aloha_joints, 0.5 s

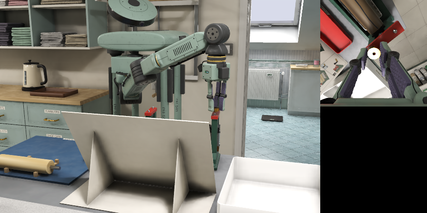R joints -28 113 -78 45 -81 114 -157, 605 498 1086, 0 0 -100, -81 59 0, 25. Torso joints 617. Base. Camera 1814 730 1358, -92 -33 -22, -34 94 -1
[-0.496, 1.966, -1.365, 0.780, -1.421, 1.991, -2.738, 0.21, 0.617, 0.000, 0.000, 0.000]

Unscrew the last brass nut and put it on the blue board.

[-0.299, 1.997, -1.288, 1.007, -1.328, 2.020, -2.356, 0.18, 0.617, 0.000, 0.000, 0.000]
